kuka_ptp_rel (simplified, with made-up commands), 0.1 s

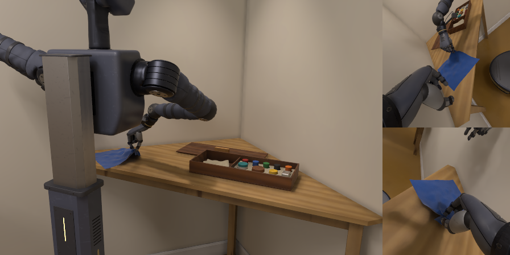R joints 63 11 -90 83 82 -49 -30, 439 124 57, 0 0 -100, -11 99 0, 0, tips 15 40 123, 17 55 124, 7 45 63, -10 43 56, -22 42 51. L joints 29 118 -59 124 143 -34 -75, 316 406 202, 0 0 -100, -61 79 1, 17, tips 15 -25 125, 15 -69 125, 6 -43 75, -10 -40 66, -21 -39 60. Torso joints 746. Base. Camera -895 -743 550, 89 38 -24, 40 -92 1

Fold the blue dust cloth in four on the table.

R: PTP_REL {A1 0.09, A2 0.84, A3 0.09, A4 0.38, A5 0.23, A6 -0.41, A7 -0.04}
L: GRIP(17.1)
